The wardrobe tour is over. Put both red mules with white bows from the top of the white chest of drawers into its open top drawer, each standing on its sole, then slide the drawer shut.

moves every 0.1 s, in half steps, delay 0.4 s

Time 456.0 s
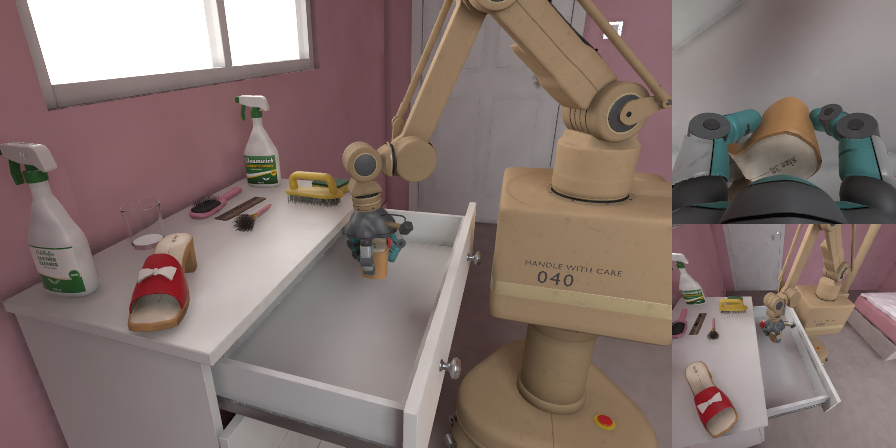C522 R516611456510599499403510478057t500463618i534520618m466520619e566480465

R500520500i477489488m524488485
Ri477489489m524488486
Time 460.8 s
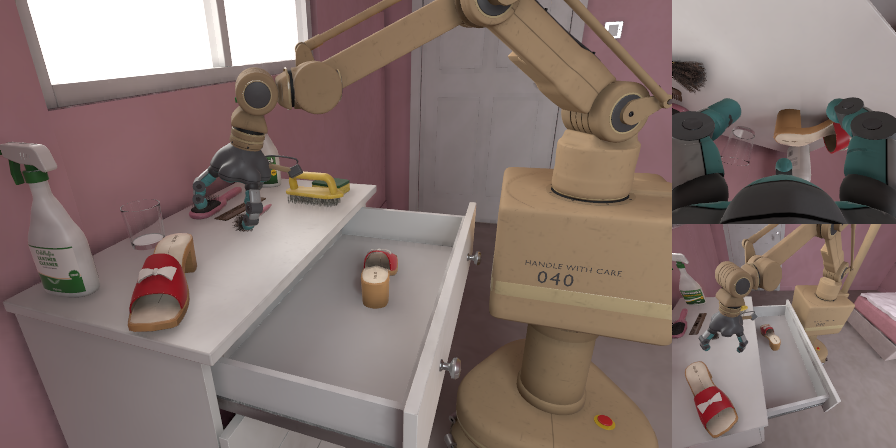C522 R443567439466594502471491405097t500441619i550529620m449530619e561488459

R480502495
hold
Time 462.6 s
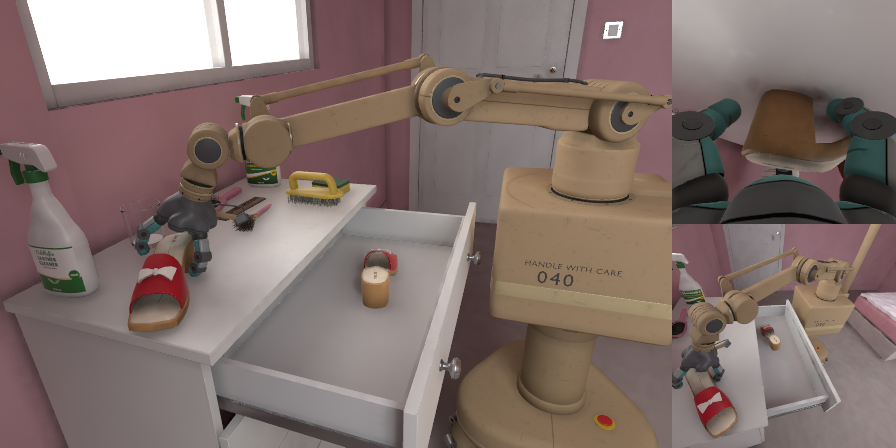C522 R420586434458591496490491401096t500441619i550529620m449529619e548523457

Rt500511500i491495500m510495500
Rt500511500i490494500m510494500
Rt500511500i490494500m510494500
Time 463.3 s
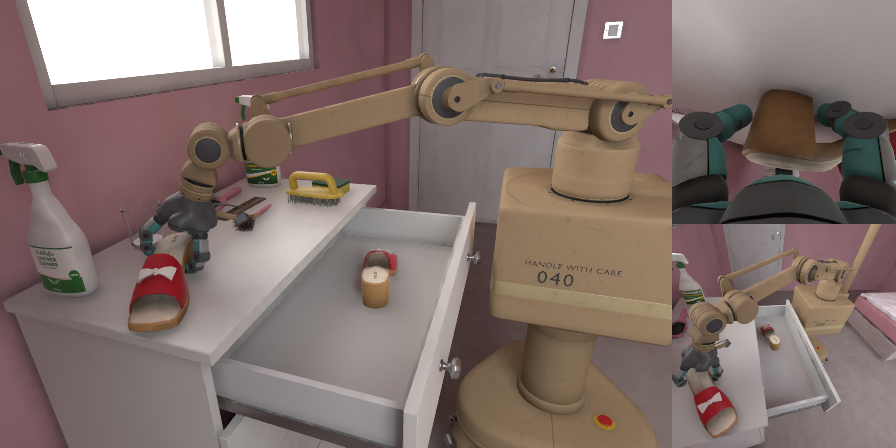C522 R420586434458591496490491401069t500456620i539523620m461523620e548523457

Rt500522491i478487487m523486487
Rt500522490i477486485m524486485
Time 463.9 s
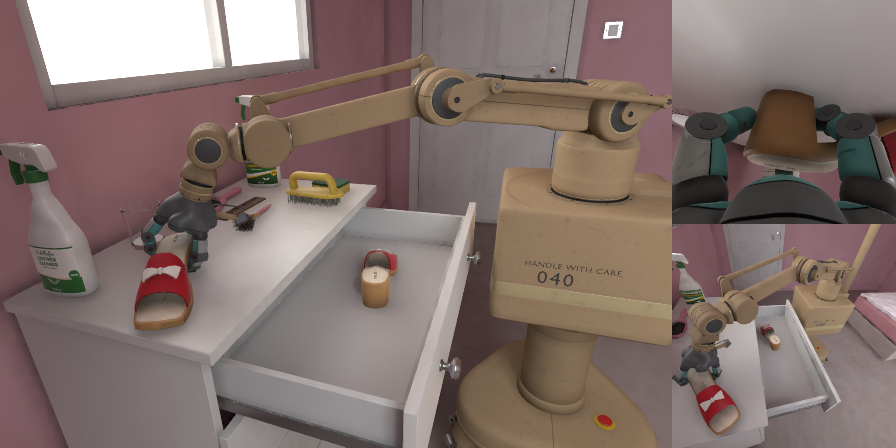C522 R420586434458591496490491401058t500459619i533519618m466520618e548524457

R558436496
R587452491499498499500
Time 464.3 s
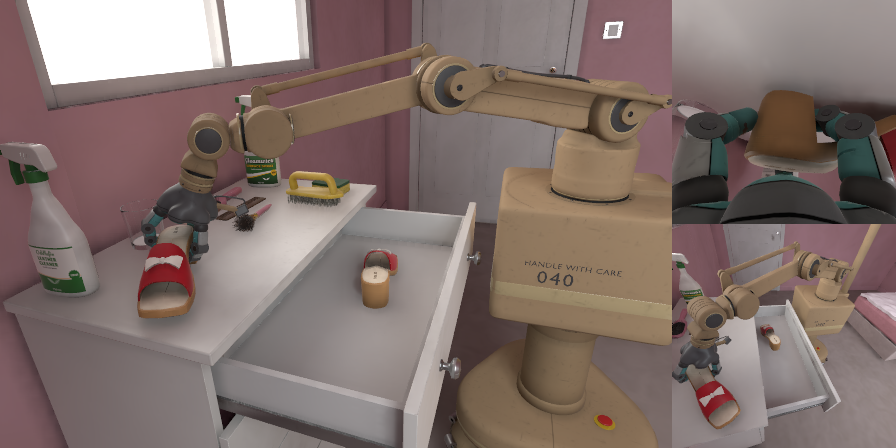C522 R422579434458591496490491401057t500460618i533519618m466520618e550513457

R615494484i480487488m521486488
R615496484i480487488m521486488
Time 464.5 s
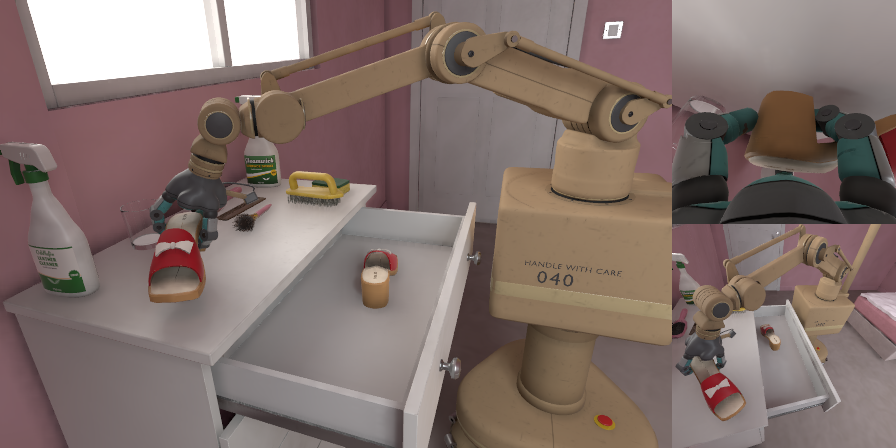C522 R431574433458591496490491401057t500460618i532519618m466520618e556498457

R617498483499498499500i480487488m520486488
R615500484i481487488m520486488
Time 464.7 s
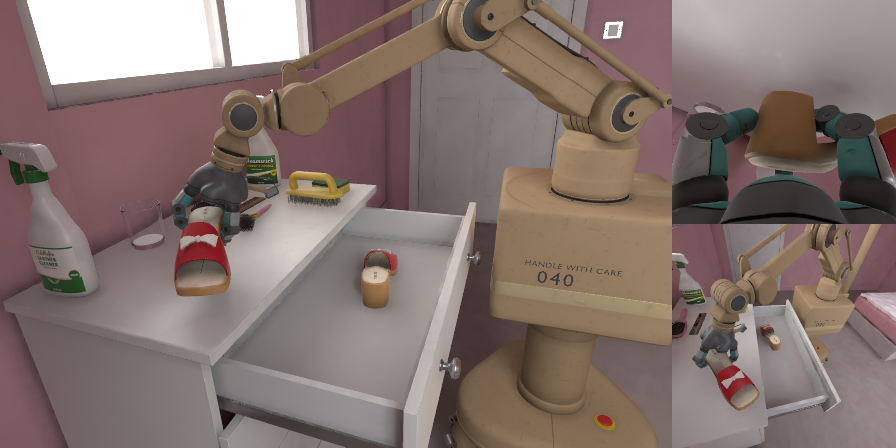C522 R445573431458591496491491401056t500461618i532519618m466519618e563486457

R615502484i481487488m520486488
R611512486i481487488m520486488
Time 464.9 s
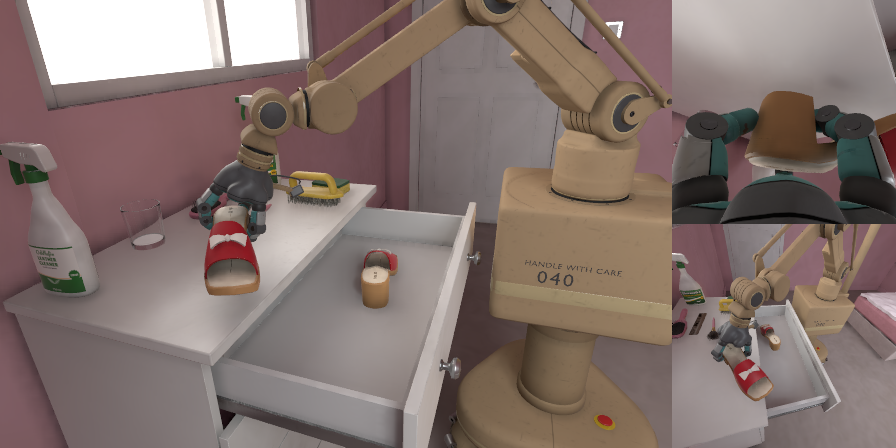C522 R454573430458591496491491401056t500461618i532519618m467519618e570478457

R608526486i481487488m520486488
R594550489499498499500i481487488m520486488
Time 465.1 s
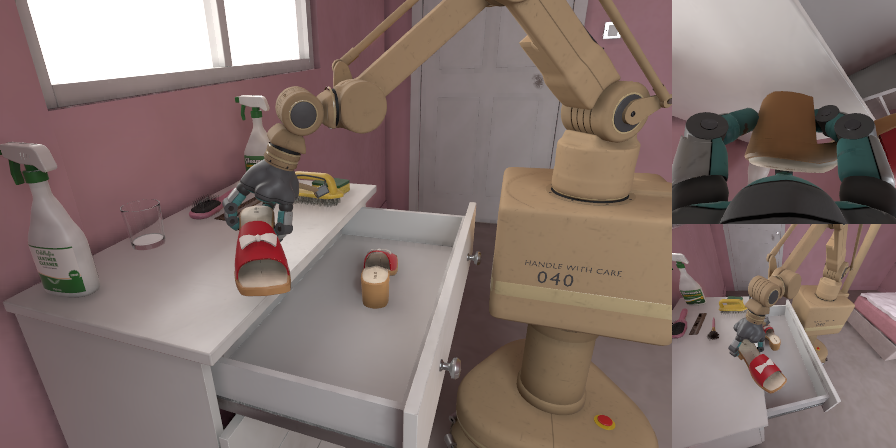C522 R466573428457590495492491401056t500461618i532519618m467519618e576471457

R573574492i481487488m520486488
R542592496500498497500i481487488m520485488
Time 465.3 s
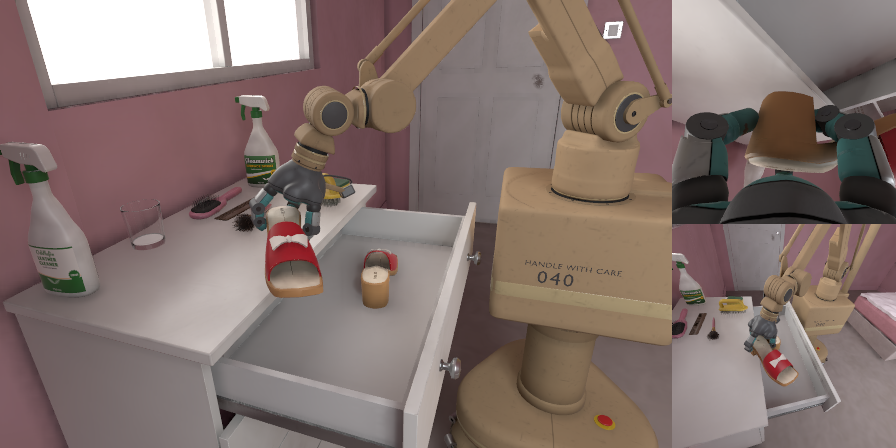C522 R478574427457590495492491401056t500461618i532519618m467519618e582466456

R518596498i481487488m520485488
R501584501i481487488m519485488
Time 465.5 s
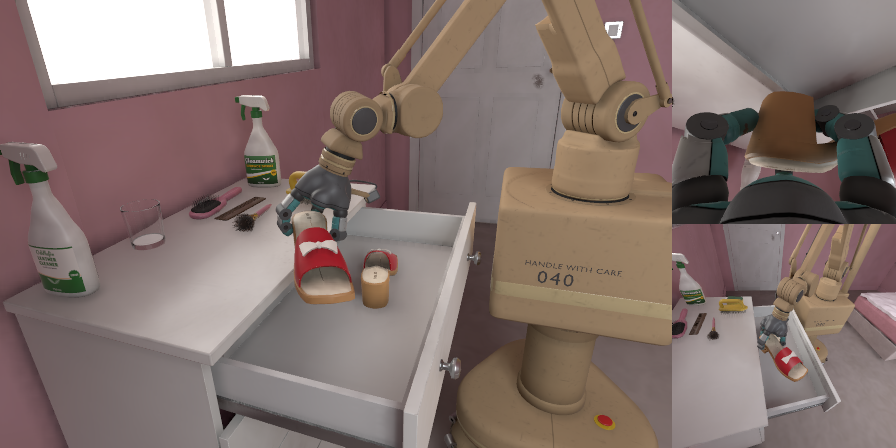C522 R491581425457590495493491401056t500461618i532518618m467519618e585464456

R497564503i481486488m519485488
R497532503i481486488m519485488
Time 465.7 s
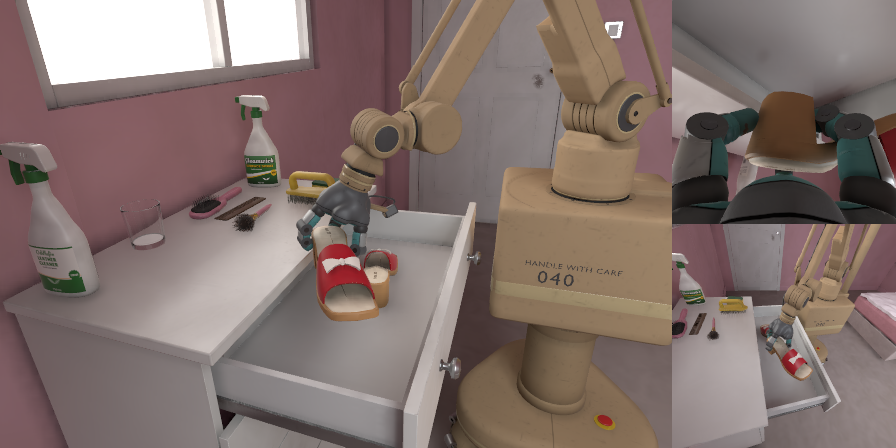C522 R494591425458590495493491401056t500461618i532518618m467519618e581467453

R499510501i481486488m519485488
Ri481486488m519485488
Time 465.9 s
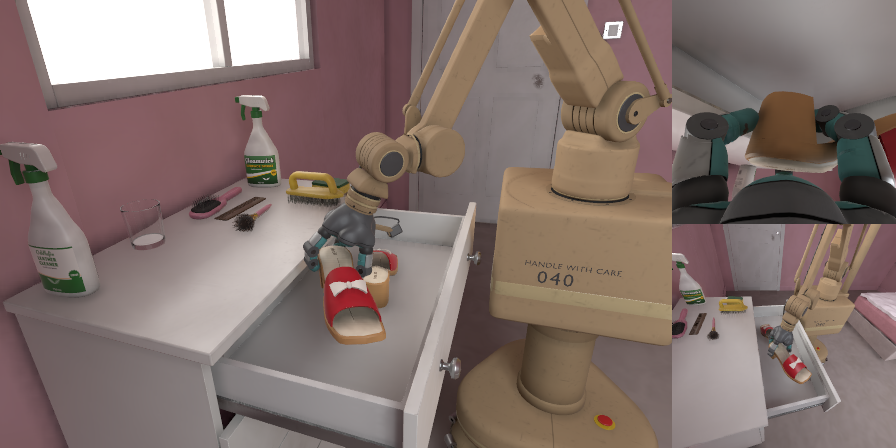C522 R494599425458591495493492401056t500461618i532518618m467519618e576473451

Ri481486488m519485488
R500500500i481486488m519485488
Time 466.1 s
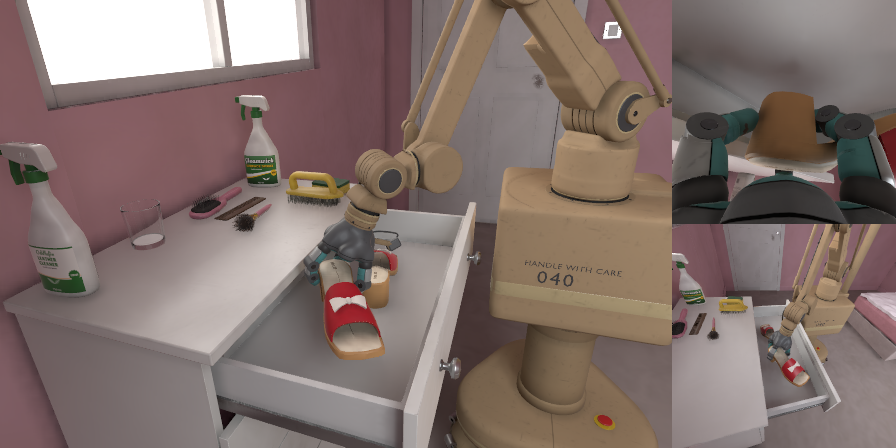C522 R494602425458591495493492401056t500461618i532518618m467519618e573476450

R500516500497500500500i481486488m519485488
R499538499497502500500i482486488m519485488
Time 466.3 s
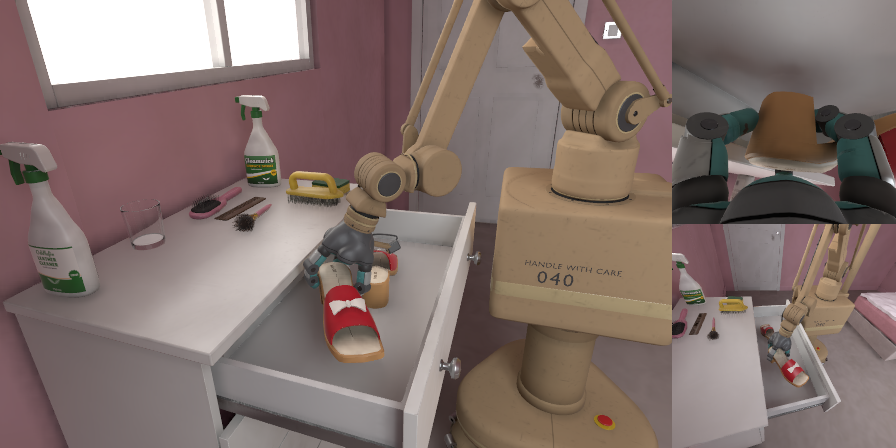C522 R494602426458591495493492401056t500461618i532518618m467519618e573477450

R496558499497506500500i482486488m519485488
R496566499497508500500i482486488m519485488
R499562499i482486489m519484489
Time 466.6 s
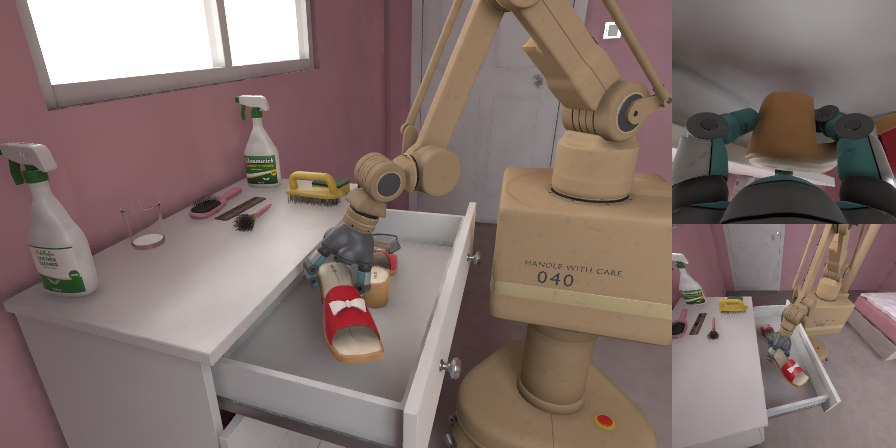C522 R494604426458591495493491401056t500461618i532518618m467519618e572478450

R499552499i482486489m519484489
R500540500i482486488m519484488
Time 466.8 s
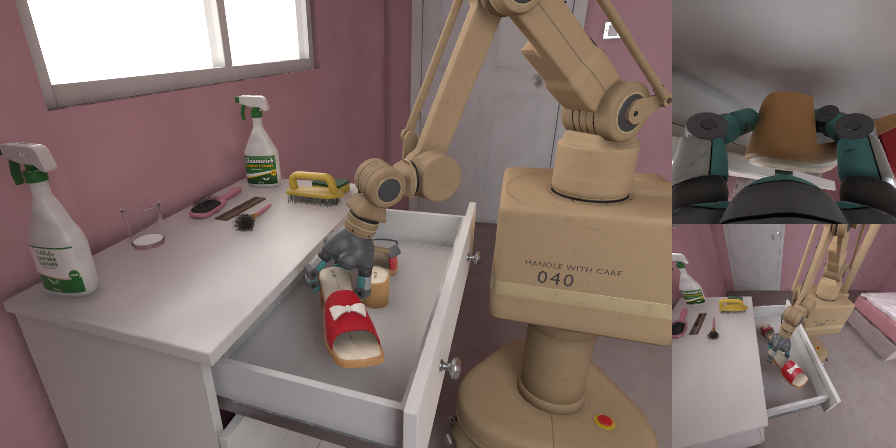C522 R493610425458591495491491401056t500461618i532518618m467519618e568482448

R500528500i482486489m519484488
R503514500i482486489m519484488
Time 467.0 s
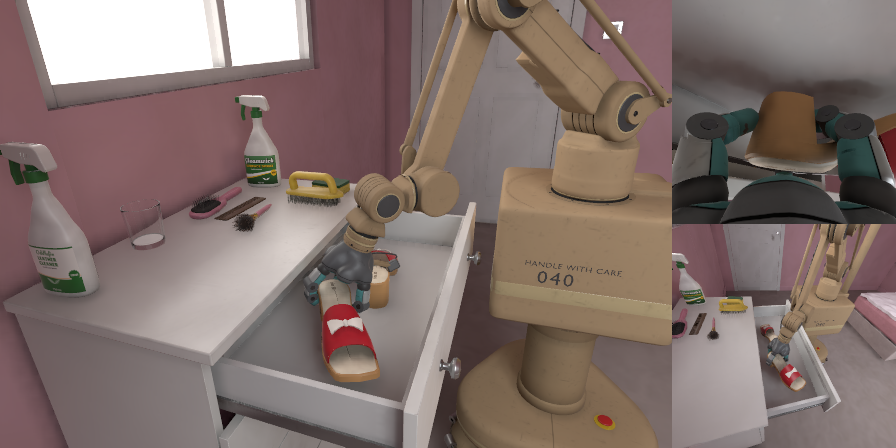C522 R493615425458590496489490401056t500461618i532518618m467519618e565488447

Rt500519492i482486489m519484488
Ri482486489m518484488
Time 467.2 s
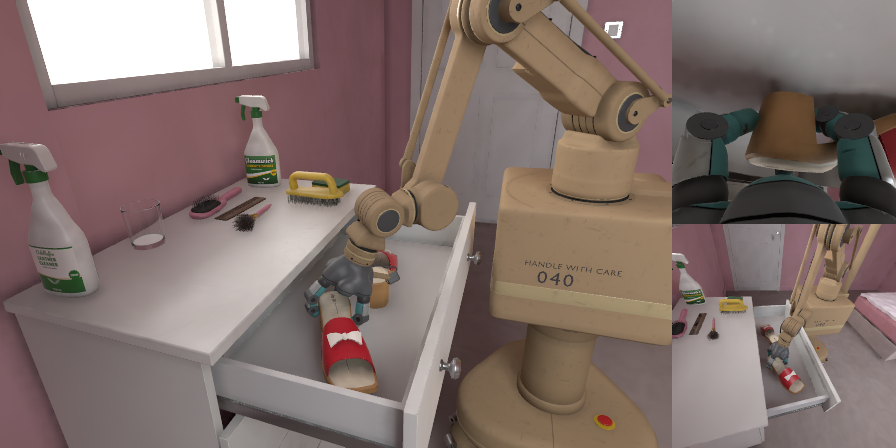C522 R493621425458590496489490401056t500461618i532518618m467519618e563492446

Ri482486489m518484488
Rt500515494i486490492m515489492
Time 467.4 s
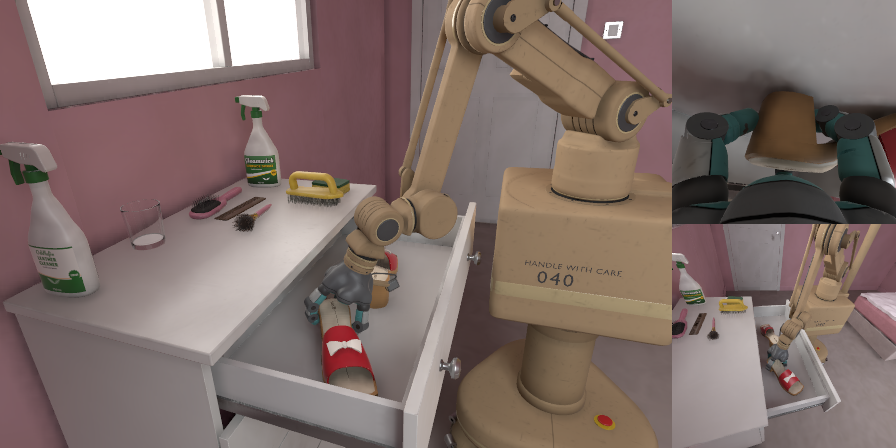C522 R493624425458591496489490401056t500461618i532518618m467519618e562494446

R500498500t500505498i495496498m505495498
Rt500499500i499500500m501500500
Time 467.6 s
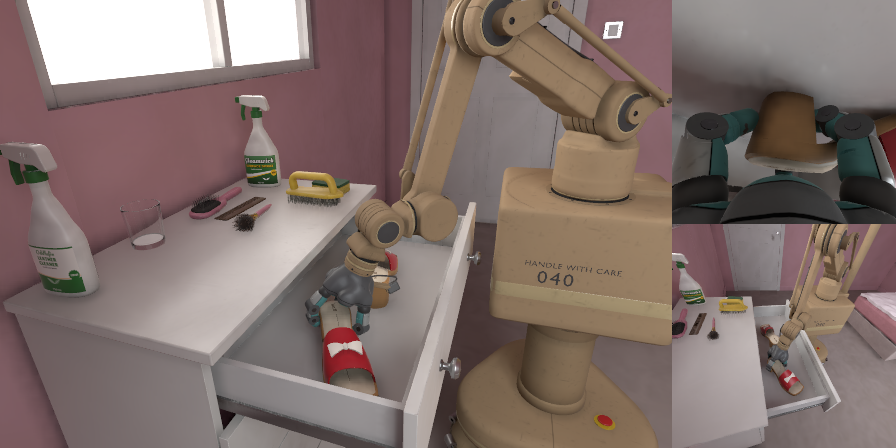C522 R493624425458591495489490401056t500461618i532518618m467519618e562494446

Ri501500500m501500500
Rm500500499
Rt500500499m500500499
Rt500498500i502501500m498501500
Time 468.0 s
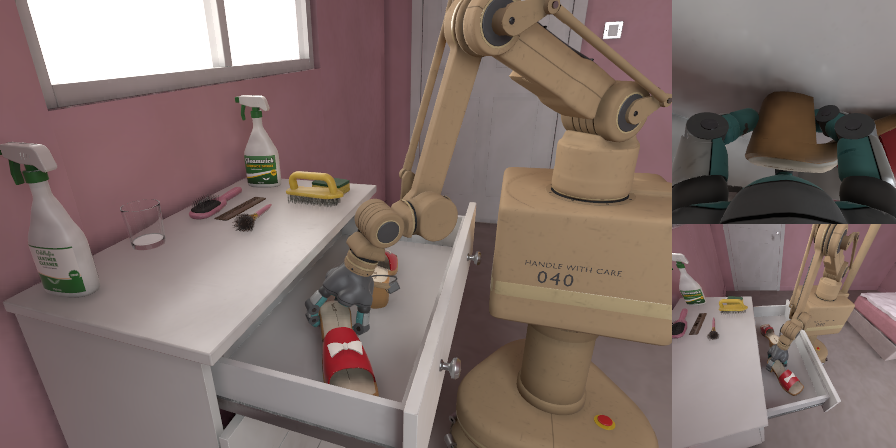C522 R493624425458591495489490401058t500459618i533519618m466520618e562494446

Rt500493500i507504500m493504500
Rt500487501i513507501m489507501
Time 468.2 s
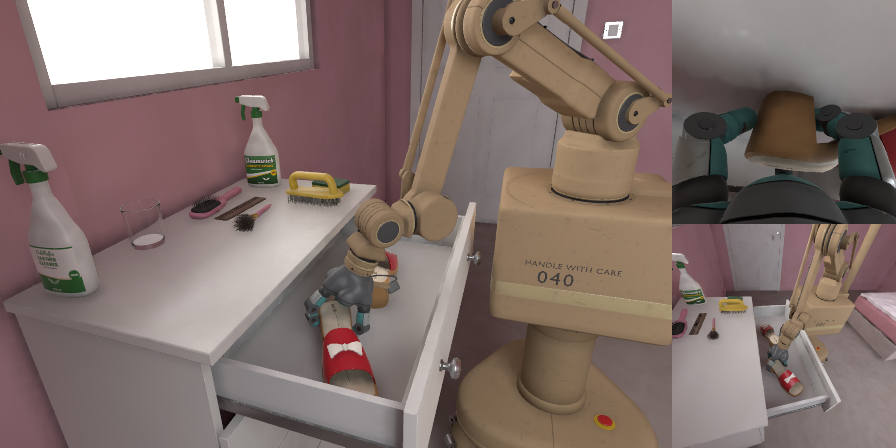C522 R493623425458591495489490401060t500458618i534520618m465520619e562494446

Rt500485501i517510500m488507501
Rt500488501i514508500m489506501
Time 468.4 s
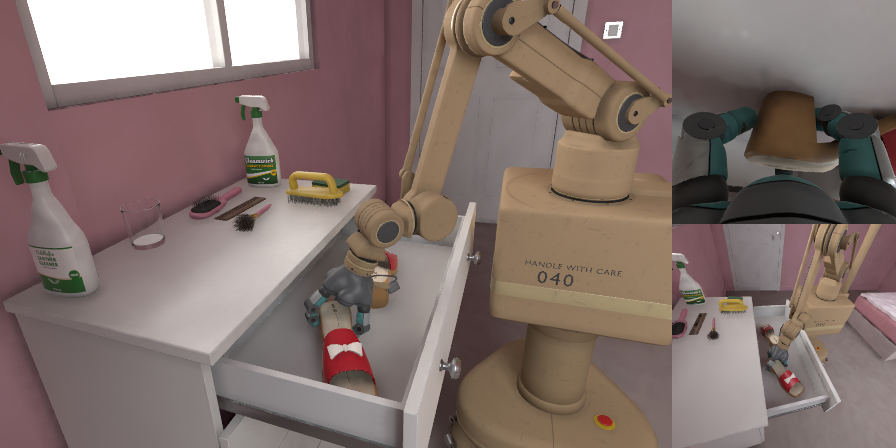C522 R493624425458591495489490401062t500457618i534520618m464521618e562494446

Rt500494500i507504500
Rt500498500
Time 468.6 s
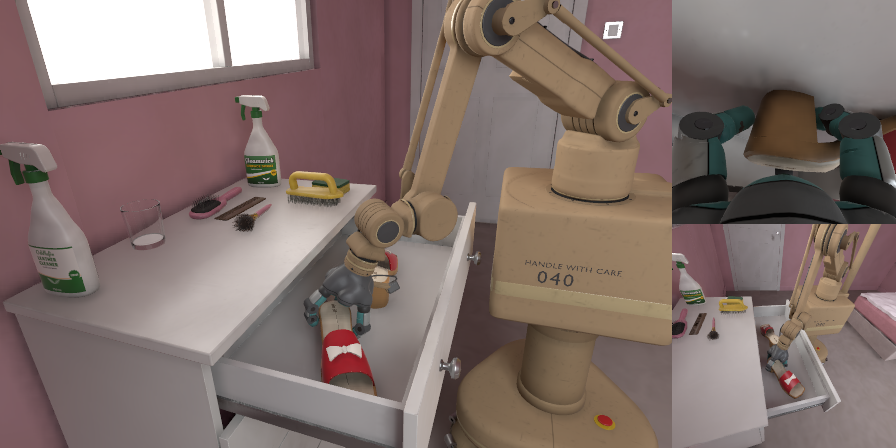C522 R493623425458591495489490401073t500452619i539523619m460523619e562494446

hold
R501496501
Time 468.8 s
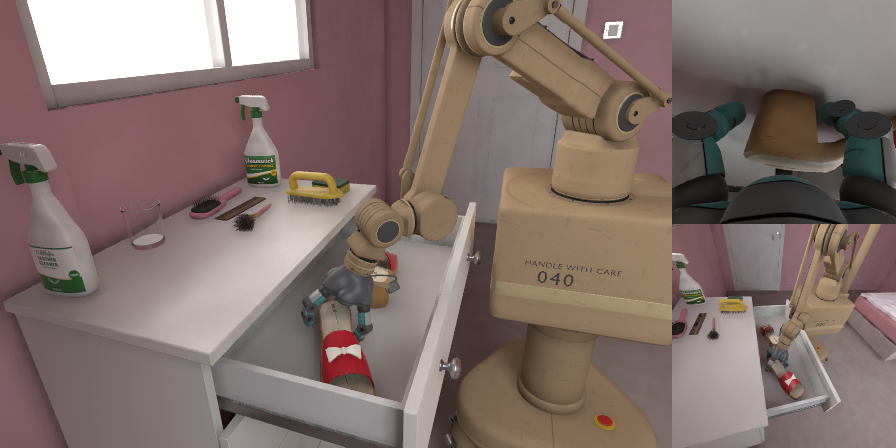C522 R493623425458591495489490401094t500442619i550529619m452528620e562494446

R506478503
R513456501
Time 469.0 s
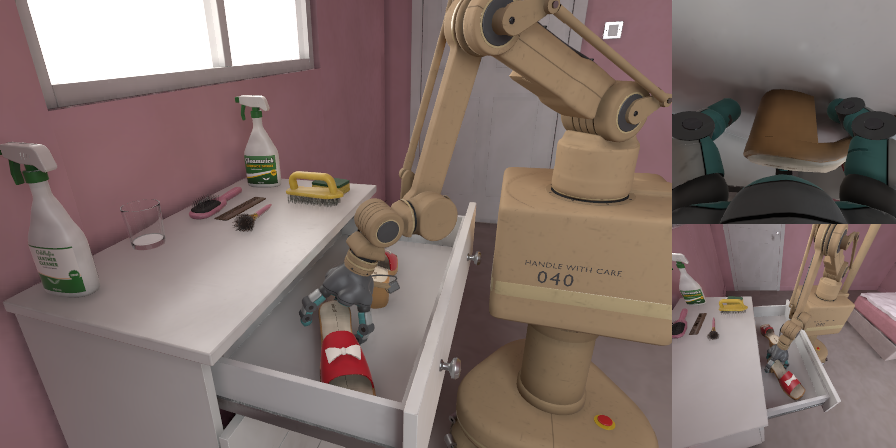C522 R493623425458591495489490401097t500441619i551530619m449529620e562494446

R518438498501500501500
R521428492
R526418481506498503500
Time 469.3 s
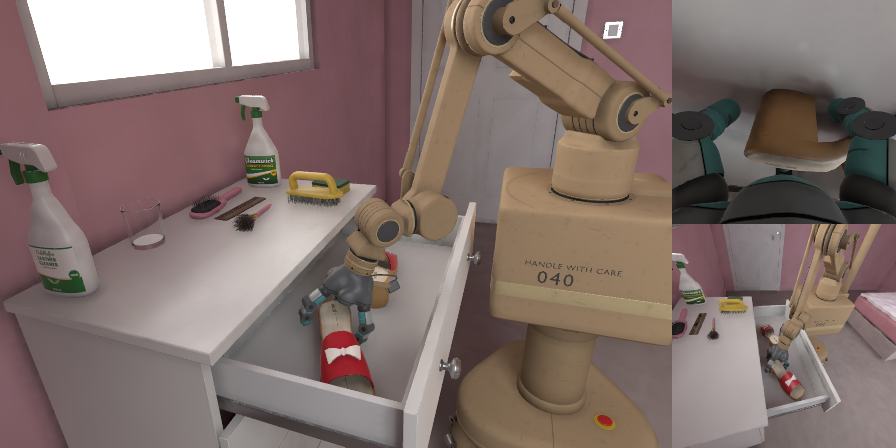C522 R493621425458591495489490401097t500441619i551530619m449529620e562492446

R531412469512496505500
R539410457513496507500
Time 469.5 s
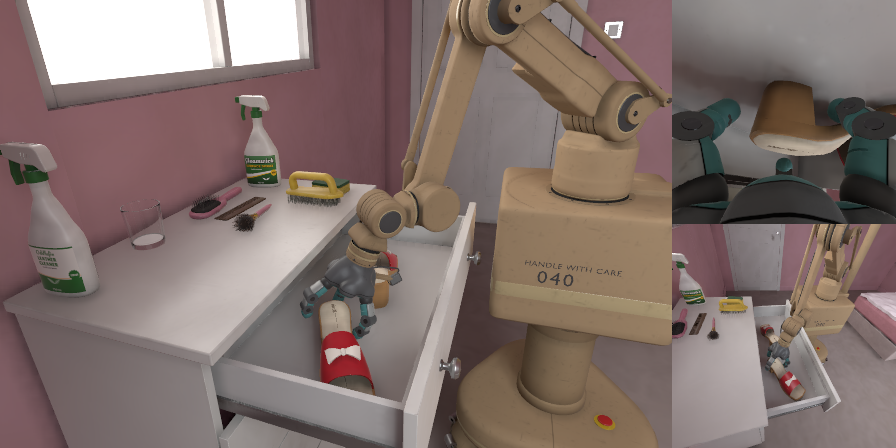C522 R495616425458591496489490401097t500441619i551530619m449529620e566487447

R545416449512496508500
R554430436513496509500
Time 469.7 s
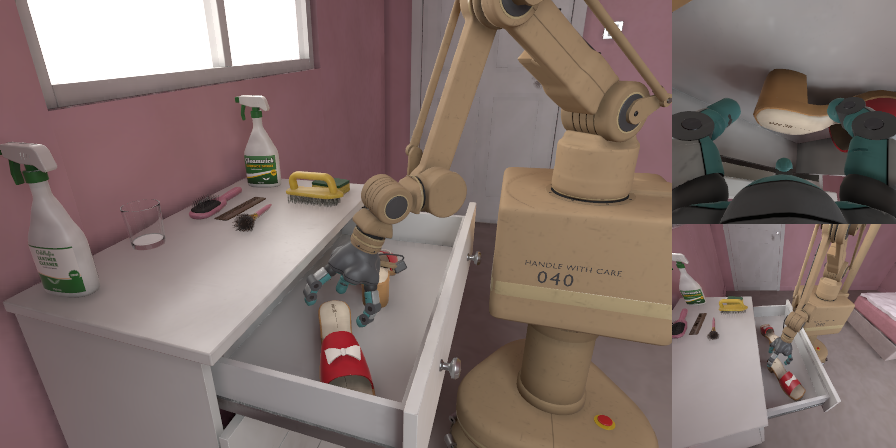C522 R497607424457590497490492401097t500441619i551530619m449529620e571480447

R562448424516496509500
R568468418516496509500
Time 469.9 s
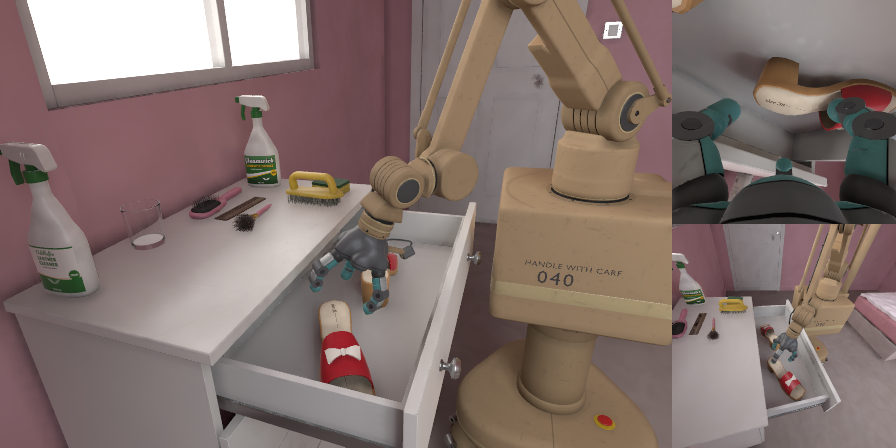C522 R501598419455590501491496400097t500441619i551530619m449529620e579473446

R570480415514494508500
R572490414513494509500
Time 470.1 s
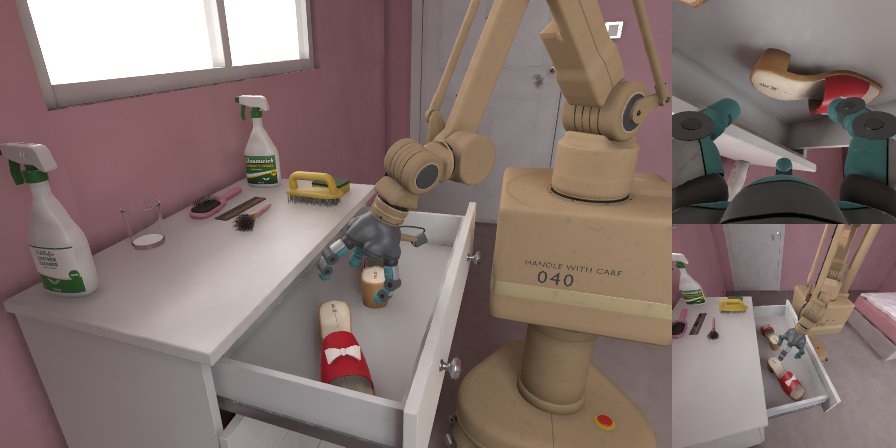C522 R508589411452588505493502400097t500441619i551530619m449529620e586467444

R572496414512496508500
R572502414513496507500
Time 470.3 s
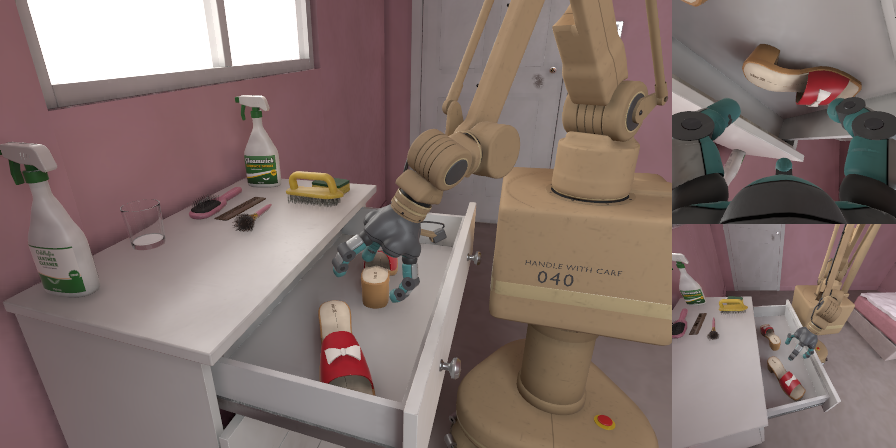C522 R514586405450586509494506400097t500441619i551530619m449529620e592465440

R570508415514496508500
R570518418516494509500
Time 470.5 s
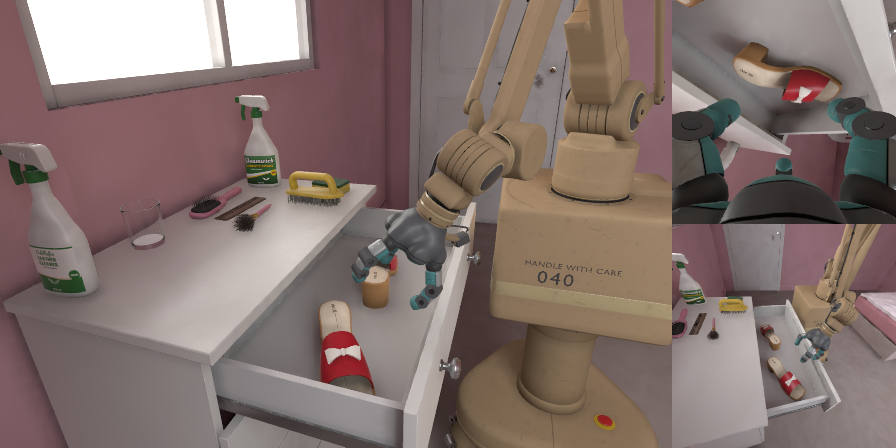C522 R521585396447584512496511401097t500441619i551530619m449529620e596465435

R566534422517494508500
R554560438516496506500
